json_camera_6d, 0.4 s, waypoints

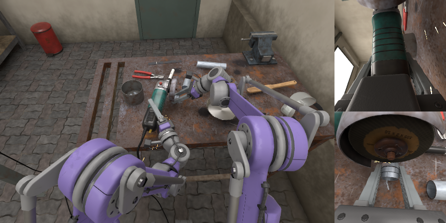R 40 -64 849, -68 28 68, 28 -76 59, 35. L -67 -18 733, -45 -73 52, -3 60 80, 59. Camera 665, 0 -60 -80
{"right": {"position": [0.040, -0.064, 0.849], "rotation": [-0.679, -0.589, -0.438, 0.277, -0.758, 0.590], "gripper": 0.035}, "left": {"position": [-0.067, -0.018, 0.733], "rotation": [0.894, -0.341, 0.291, -0.033, 0.597, 0.801], "gripper": 0.059}}

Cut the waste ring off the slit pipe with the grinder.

{"right": {"position": [0.040, -0.061, 0.855], "rotation": [-0.687, -0.584, -0.431, 0.279, -0.761, 0.586], "gripper": 0.001}, "left": {"position": [-0.067, -0.018, 0.731], "rotation": [0.899, -0.334, 0.282, -0.037, 0.586, 0.810], "gripper": 0.050}}
